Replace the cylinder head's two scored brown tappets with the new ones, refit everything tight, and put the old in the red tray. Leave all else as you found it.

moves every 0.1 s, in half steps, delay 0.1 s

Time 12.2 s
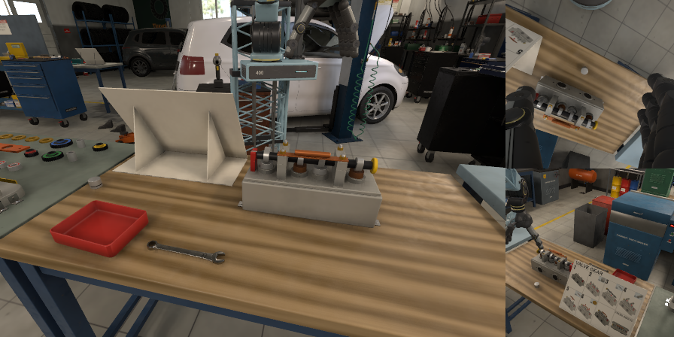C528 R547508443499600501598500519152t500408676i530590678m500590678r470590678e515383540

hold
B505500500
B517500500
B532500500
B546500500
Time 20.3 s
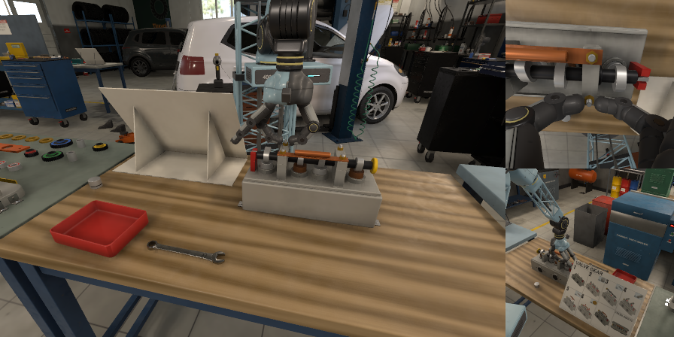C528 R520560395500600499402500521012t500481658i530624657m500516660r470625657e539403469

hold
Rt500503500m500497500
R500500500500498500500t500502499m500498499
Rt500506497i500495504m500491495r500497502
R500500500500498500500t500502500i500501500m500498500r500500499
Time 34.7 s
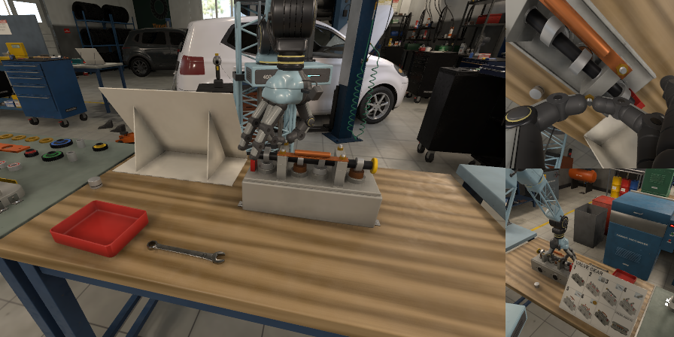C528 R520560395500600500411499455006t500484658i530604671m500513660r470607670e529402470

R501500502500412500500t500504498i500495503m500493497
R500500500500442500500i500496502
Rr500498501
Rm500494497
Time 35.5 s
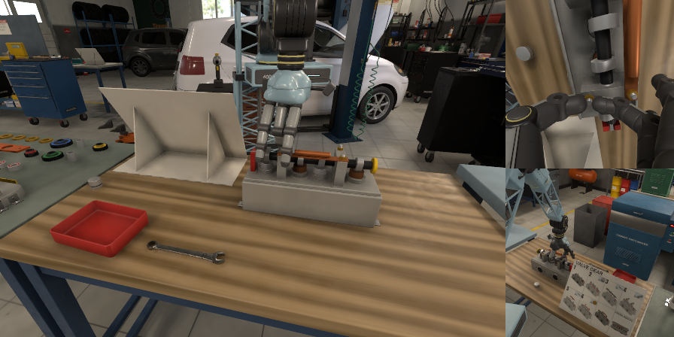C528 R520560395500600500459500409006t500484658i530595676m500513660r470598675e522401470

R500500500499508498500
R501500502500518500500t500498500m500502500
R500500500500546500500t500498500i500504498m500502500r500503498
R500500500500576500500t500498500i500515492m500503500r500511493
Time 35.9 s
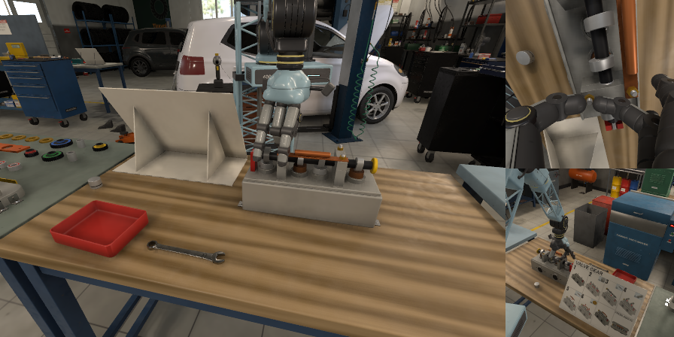C528 R520560395500600499454499411008t500483658i530595676m500514660r470599675e522401470

R498500501500592500500t500498500i500520489r500517489
R501500502502594499500i500519488r500519487
R500500500502594499500i500514489r500513490e540506497
R499500498500594500500i500510492r500508493
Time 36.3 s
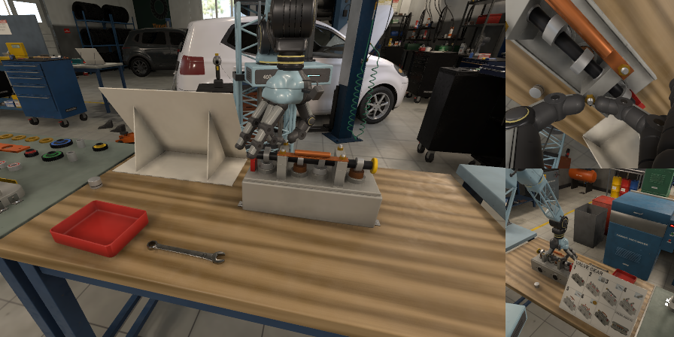C528 R520560396500600500408500460013t500481658i530616664m500517660r470618663e531402470

R500500500500594500500r500504496
R503500500500594500500i500504497r500503497
R500502500501594502500
R499502498501594502500r500503497
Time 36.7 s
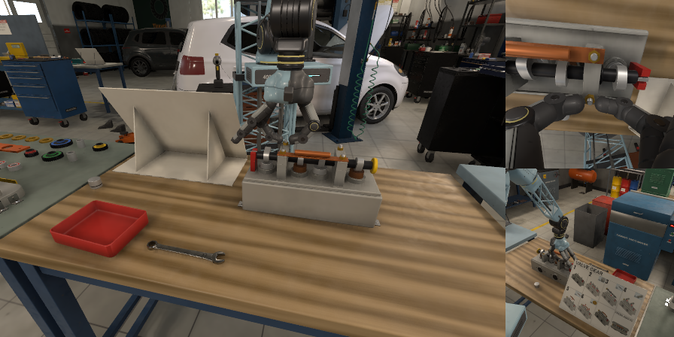C528 R520560395500600500404500527013t500481658i530624657m500517660r470619662e539403470

R500502500502594499500r500506494
R500500500500588500500r500507494
R498500501500556500500
Rr500504497
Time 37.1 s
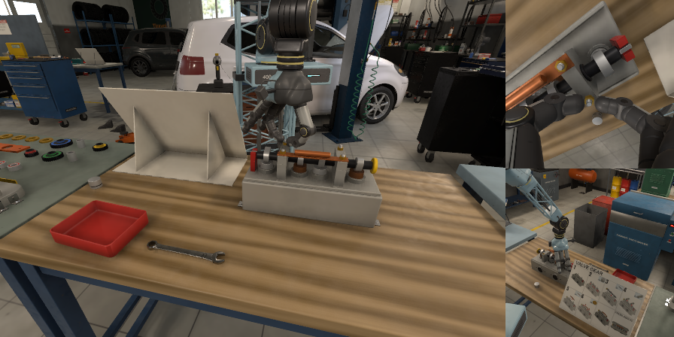C528 R520560395500600500439500579013t500481658i530625657m500517660r470621661e549406469

Rr500503497
hold
Rt500502500m500498500
Rt500501500m500499500
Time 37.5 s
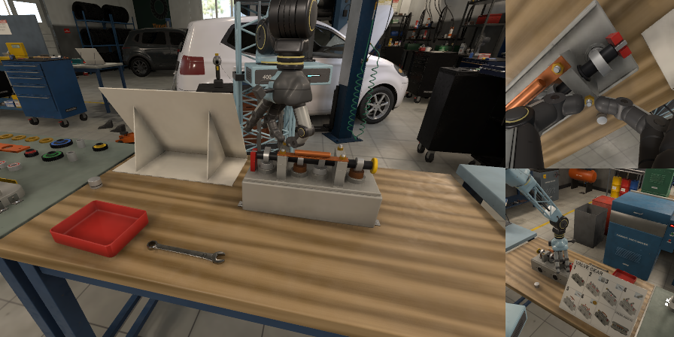C528 R520560395500600500441500581013t500481658i530625657m500517660r470624657e551406469

Rt500503499i500498502m500495498r500498502
Rt500501500i500500499m500499500r500500501
R500500500500498500500i500500499
R500500500500494500500t500502499i500498501m500497499r500499501
R500500500500484500500i500497503m500496498r500497502
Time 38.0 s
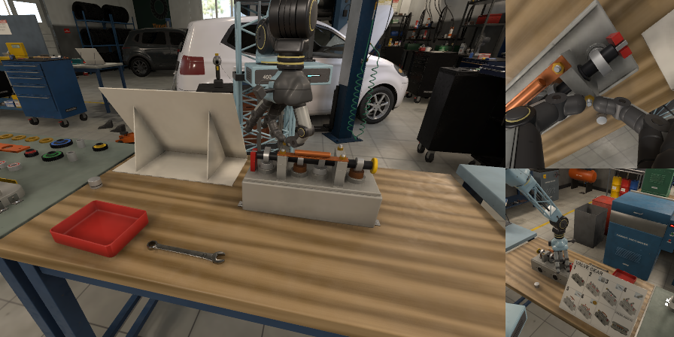C528 R520560395500600500441500581009t500483657i530623658m500514659r470624657e550406469

R500500500500454500500t500502499i500498502r500497503
R500500500500424500500i500496503m500496499r500497502e457488502
R500500500500408500500t500502499i500494505m500495498r500494504
R500498500500406500500t500503499r500494504
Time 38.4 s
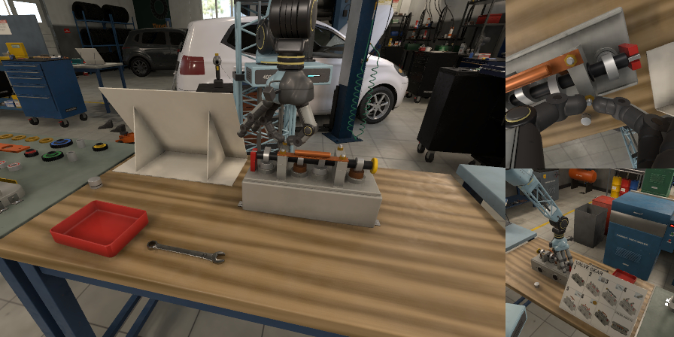C528 R520560395499600500415499552007t500483657i530620661m500513659r470620661e546405469

R502498499498406501500t500504498i500495504m500494497r500493505
R500500500498406501500i500493505m500493497r500495504
R501500502500406500500t500505498i500492505m500492496r500494504
R501500502500406500500i500492505m500491496r500493505
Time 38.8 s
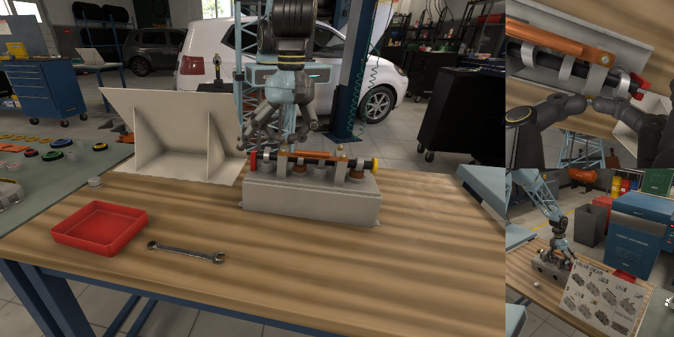C528 R520560395499600500401499487006t500484657i530612666m500513659r470612667e537403470

R501500502500406500500t500505497i500492505m500490495r500492505
R501500502500406500500t500506497i500493504m500489495r500492505
R500500500500406500500i500492504m500490495r500493504
R498500501500412500500t500505497i500492504r500494503
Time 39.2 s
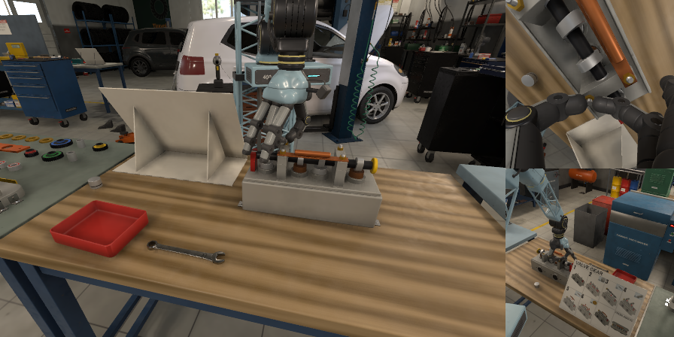C528 R520560395499600499431499428006t500484657i530603672m500513660r470603672e528401470

R498500501500442500500i500494503m500491496r500495502
Rt500504498i500496502m500492496r500496502
Rr500496501
Ri500498501m500493496r500497501
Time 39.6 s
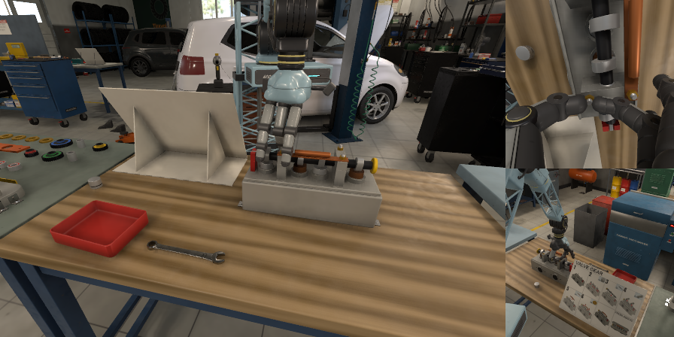C528 R520560395499600499460499408006t500484657i530596675m500513660r470597675e522401470

Rt500503498m500495497r500499500
Rt500501499i500501500m500498499r500502500
R500500500500502500500t500499500m500501500
R500500500500508500500r500501500
R500500500500518500500t500498500m500502500
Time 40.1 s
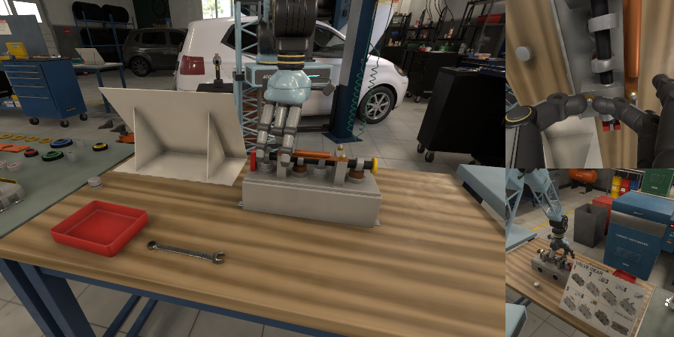C528 R520560395500600499459499409006t500484657i530596676m500513660r470597676e522401470

R501500502500546500500
R501500502500576500500t500497500i500512493m500503500r500513493
R500500500500592500500t500498500i500517490r500517490e536502498
R500500500500594500500i500519488r500516490
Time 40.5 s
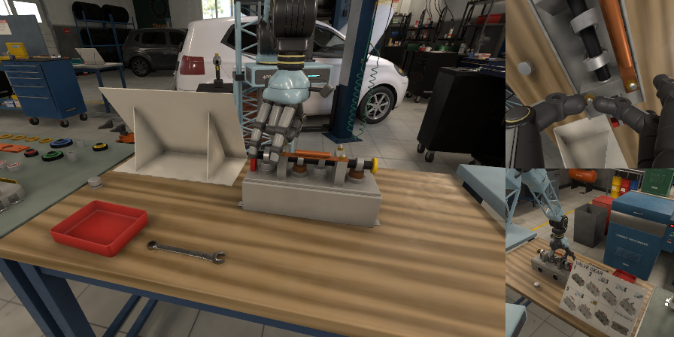C528 R520560395499600500439499420009t500482658i530597675m500515660r470597676e527401470

R499500498499594498500i500516489r500514490
R500500500500594500500i500511491r500512491
R500500500500594500500i500507494r500509493
R500500500500594500500
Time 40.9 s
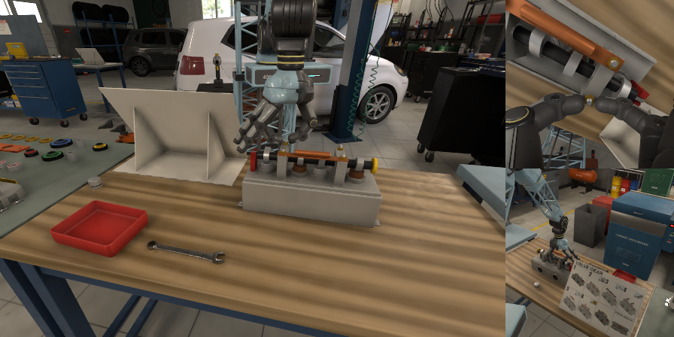C528 R520560395499600499403499476013t500481657i530619661m500517660r470618663e535402470

R500500500500594500500r500502498
R500500500502594499500
R500502500502594499500
R500500500500588500500r500503498
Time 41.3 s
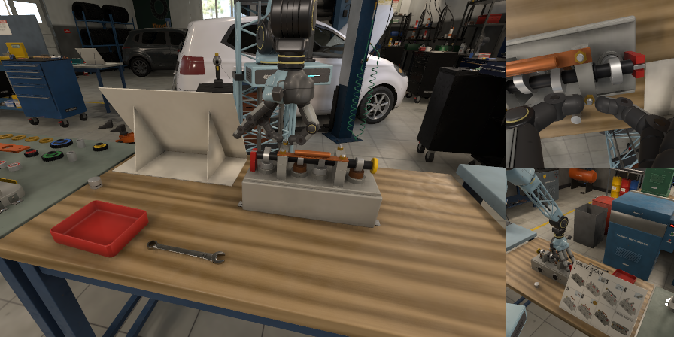C528 R520560395500600500413499550013t500481657i530624657m500517660r470623659e544404470

R500500500500556500500
Rr500502498
hold
hold
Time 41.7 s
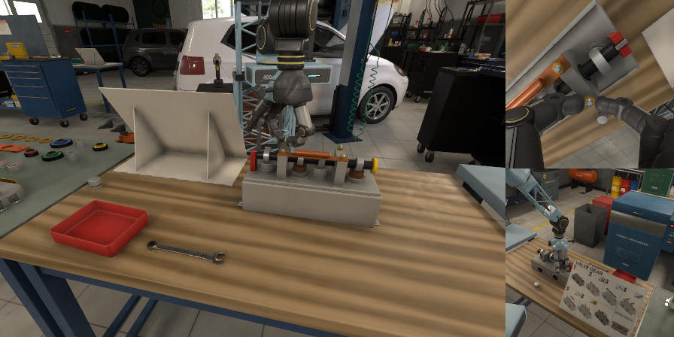C528 R520560395500600500442500581013t500481657i530624657m500517660r470625657e550406469

Rt500501500m500499500
Rt500504500m500495500
Rt500503499i500499501m500495498r500498502
R500500500501498502500t500500501i500501499m500499500r500499500
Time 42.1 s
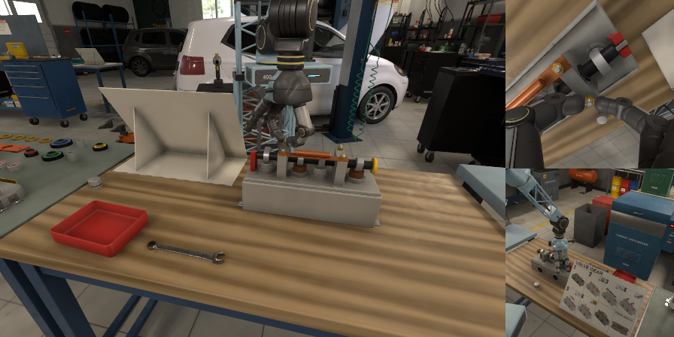C528 R520560395500600500441500581012t500481657i530624657m500517660r470625656e550406469

R500500500501494502500t500502501
R500500500500484500500t500502499i500498502m500496499r500498501
R500500500499456498500i500495504r500497503
R500500500500424500500i500493506m500495498r500498502
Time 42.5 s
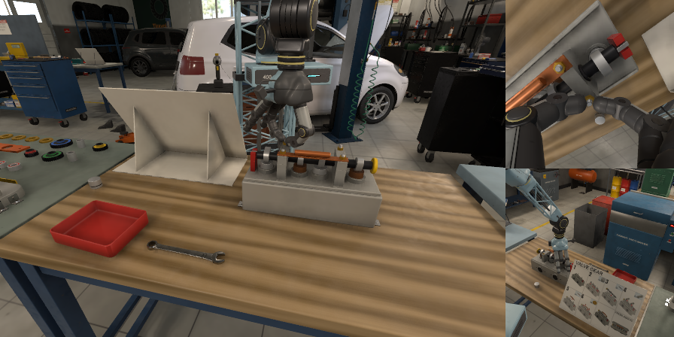C528 R520560395499600501437499578007t500484658i530624657m500514659r470623658e550406469

R500500500498408501500t500502499i500493505m500495498r500496503
R502500499498404501500t500503499i500493505m500494498r500494505
R500498500500406500500i500493505m500493497r500494505
R500500500500406500500t500504498i500494504r500494504
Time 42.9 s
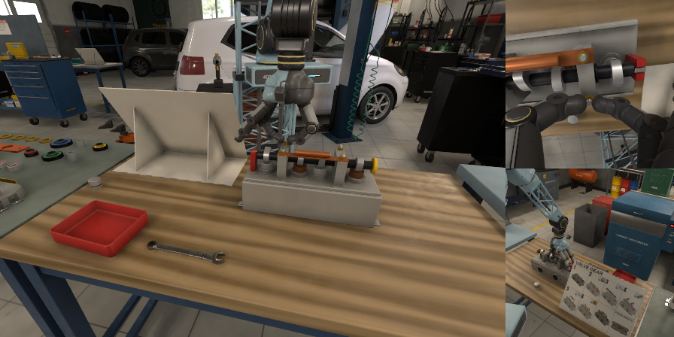C528 R520560395499600500404499529006t500484657i530616664m500514660r470619662e542403470

R501500502500406500500t500505498i500493504m500491496r500492505
R501500502500406500500t500505497i500492505r500492505
R501500502500406500500i500493504m500491495r500493504
R501500502500406500500t500504498i500493504m500491496r500493504
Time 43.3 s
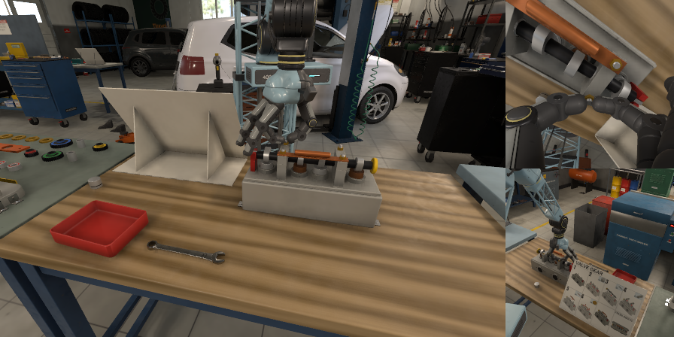C528 R520559395499600500407499462006t500484658i530607669m500513660r470610668e533402470

R501500502499406498500i500493504m500492496r500493504
R501500502500412500500i500494504r500494503
R501500502500442500500t500503498i500494503m500493496r500494503
Rm500493497r500495503
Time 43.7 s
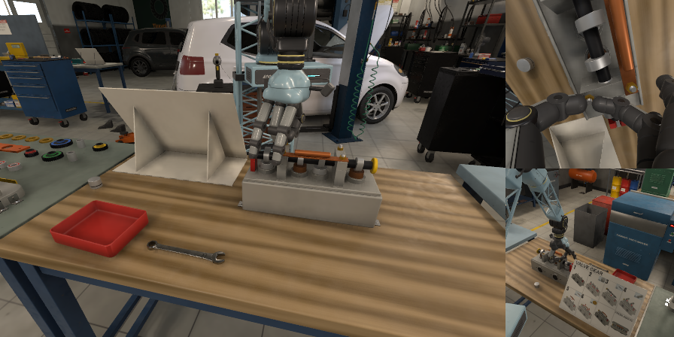C528 R520559395500600499450499413006t500484658i530599674m500513660r470601672e524401470

Rm500494497
Rr500497502
Rt500502499m500495498r500499501
Rt500501499m500498499r500501500
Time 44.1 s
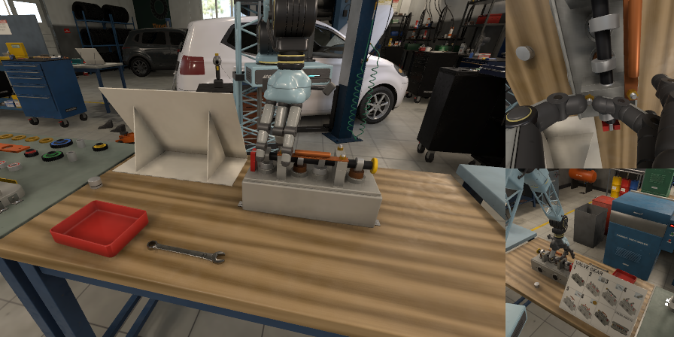C528 R520559395500600499460499408006t500484658i530595676m500513660r470596676e522401471

R500500500500504500500t500499500m500501500r500501499
R500500500500508500500r500501499
R500500500500518500500t500498500m500501500
R498500501500548500500t500498500i500504498m500502500r500504498
R498500501500576500500t500497500i500515492m500503500r500514492e528500499
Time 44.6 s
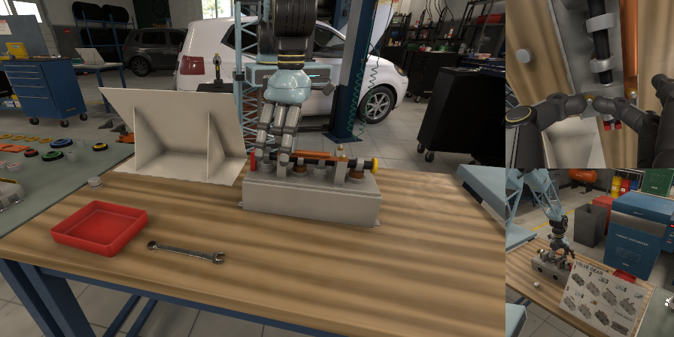C528 R520559395500600499454499411007t500483658i530595676m500514660r470597675e523401470

R501500502500592500500t500498500i500520488r500520488
R500500500502594499500i500519488r500519488
R500500500502594499500i500515489r500513491
R500500500500594500500r500507494
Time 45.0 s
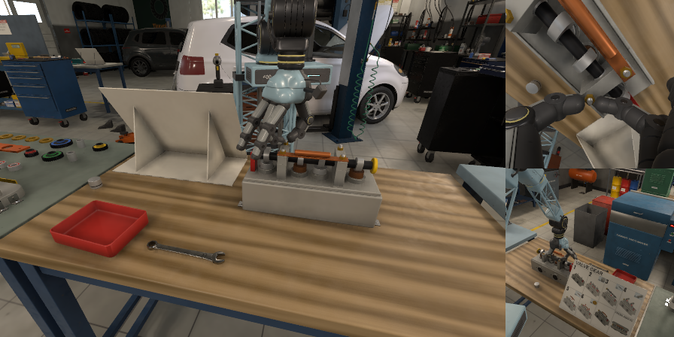C528 R520559396499600500412499452012t500481658i530614665m500517660r470617664e530401470

R500500500500594500500i500506495
R500500500500594500500r500503497
R499500498500594500500
R500502500501594502500i500501499
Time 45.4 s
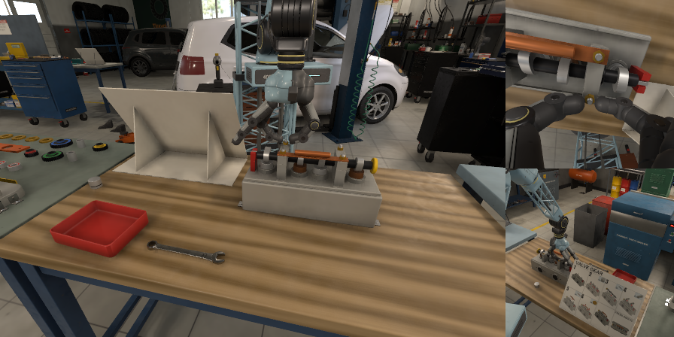C528 R520559395500600500402500518013t500481658i530623658m500517660r470621661e539403470

R500502500501594502500r500505496
R500500500500588500500
R500500500500556500500r500502498
hold
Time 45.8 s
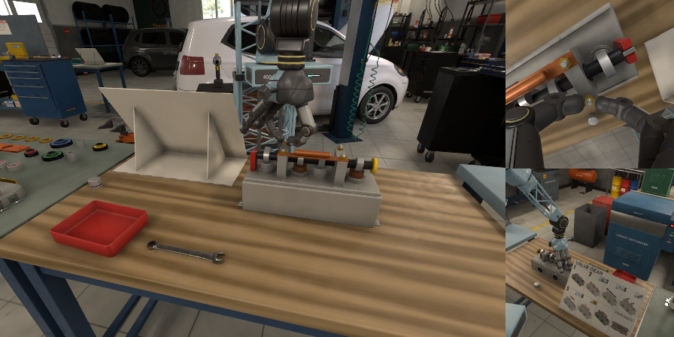C528 R520559395499600500434499575013t500481658i530624657m500517660r470625657e549406469

R500500500500502500500
hold
Rt500502500m500498500
Rt500501500m500499500
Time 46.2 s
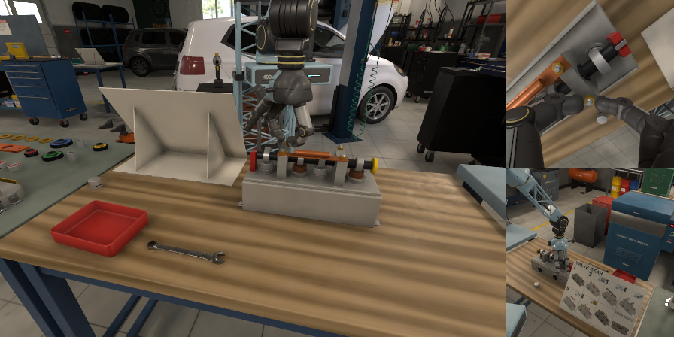C528 R520559395500600500442499581013t500481658i530624657m500517660r470625657e551406469

R500500500500498500500t500503499i500498502m500495498r500498502
R500500500t500501500i500501500m500499500r500499500
R500500500500498500500r500500499
R500500500500494500500t500504498i500497503m500493497r500498502
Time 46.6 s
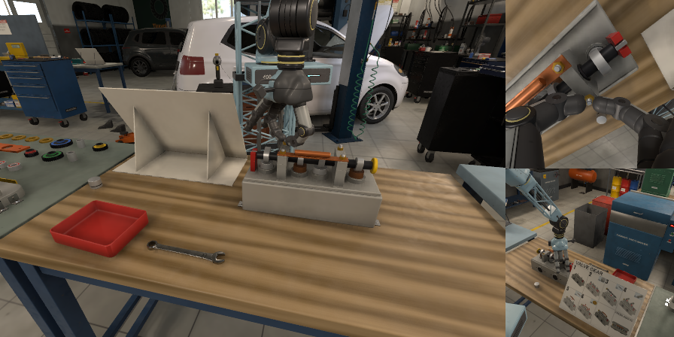C528 R520559396500600500441499581008t500483657i530624657m500514659r470623658e550406469

R500500500500484500500t500509495i500493506m500486492r500495504
R500500500500456500500i500493506r500493506
R502500499500426500500t500507496i500492506m500488494r500492506
R500500500500408500500t500507497i500492506m500489495r500492506
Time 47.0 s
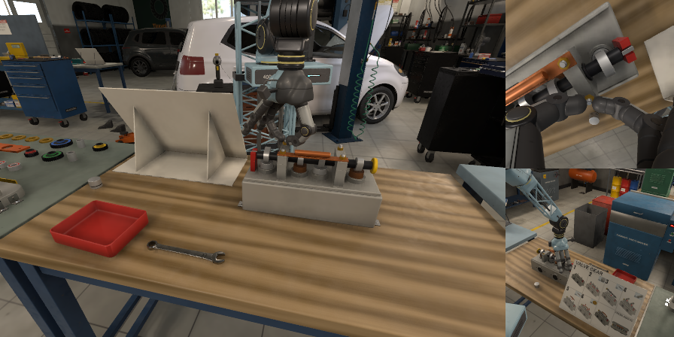C528 R520559396499600500425499566006t500484657i530618662m500513659r470618662e548405469

R500500500498404501500t500506497i500492506r500492506
R500500500498404501500i500492505m500490495r500492505
R500500500500406500500t500505497i500492505r500492505
R500500500500406500500i500493504m500491496r500492505
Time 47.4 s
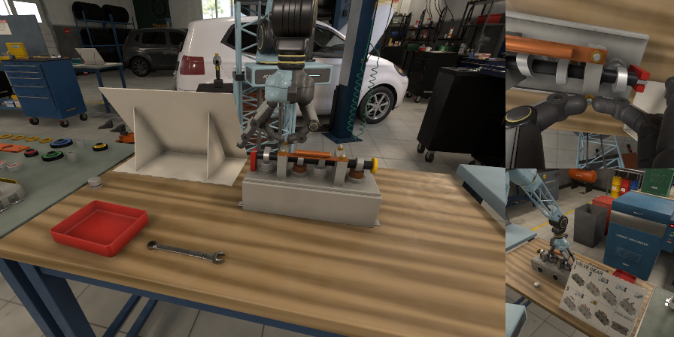C528 R520559395499600500400499504006t500484657i530608670m500513660r470608669e540403470

R501500502500406500500t500504498i500493504m500492496r500492505
R501500502500406500500i500494503r500492504
R500500500500406500500i500495502m500493496
R501498502500406500500t500503498i500496502
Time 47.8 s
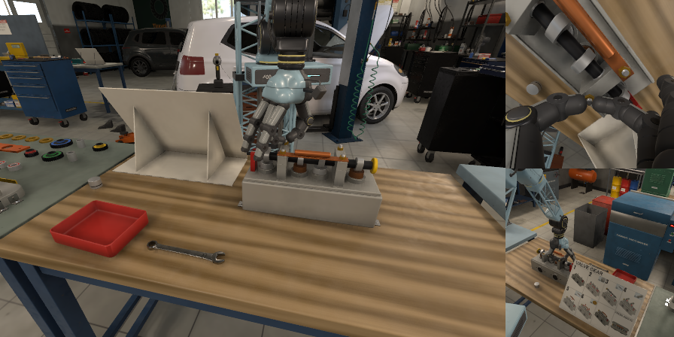C528 R520559395499600500420499440006t500484657i530600674m500513660r470599675e531401470

R501498502500412500500i500496502m500494497r500497501e447498503
R501500502500442500500i500496502
Ri500497501
hold
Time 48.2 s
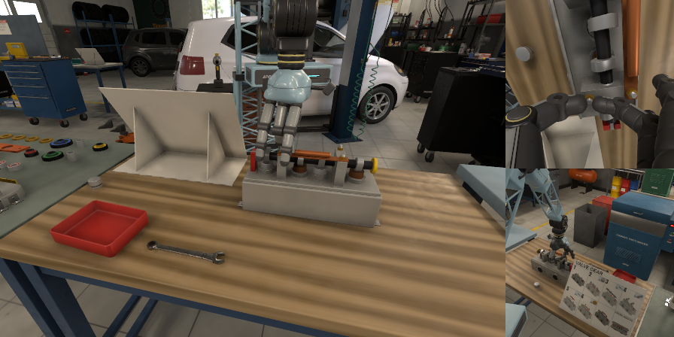C528 R520559395499600499458499409006t500484657i530596676m500513660r470595676e522401471

hold
Rt500501499m500497498
Rt500501500m500499500
R500500500500508500500t500499500m500501500
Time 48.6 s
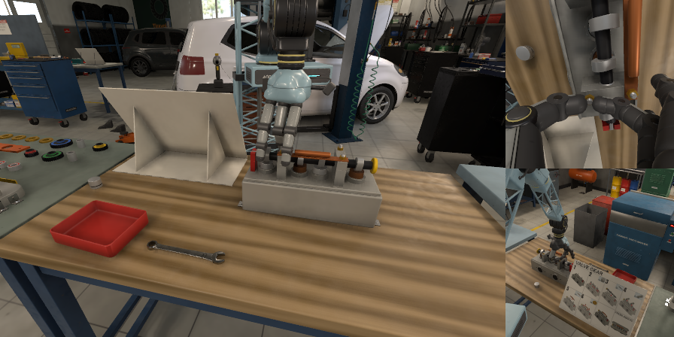C528 R520559395499600499460499409006t500484657i530594676m500514660r470595676e521401471

R500500500500520500500
R500500500502548499500t500498500m500502500
R500500500502576499500t500497500i500509496m500503500r500509496
R500500500500592500500i500515492r500515492
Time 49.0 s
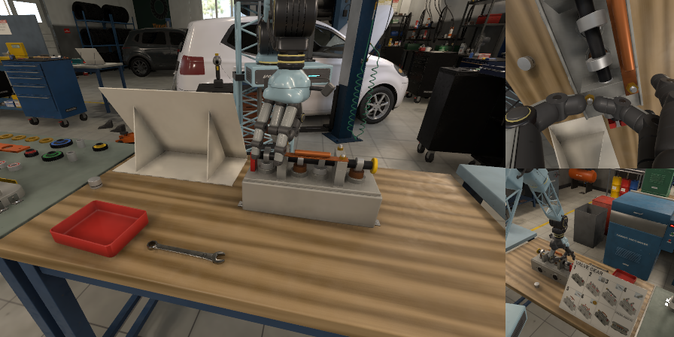C528 R520559395500600500440500420009t500483657i530594676m500515660r470595676e523401471

R500500500500596500500i500519489r500517490
R500500500500594500500i500516489r500516489
R500500500500594500500i500514490r500514490
R500500500500594500500i500510492r500510492
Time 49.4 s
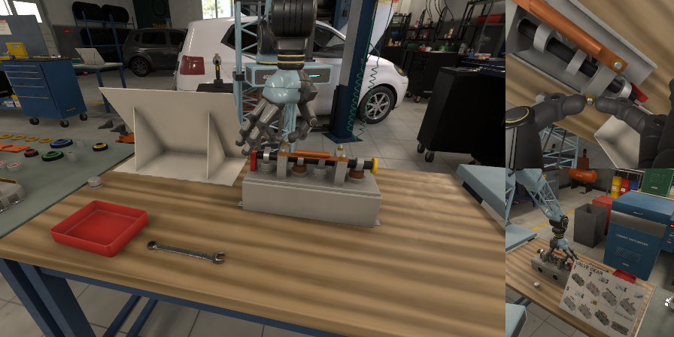C528 R520559395499600500403500476012t500481657i530615664m500517660r470615664e532402470

R500500500500594500500i500507495r500507495
R500500500500594500500r500504497
R500502500500594500500i500502498
R500502500500594500500
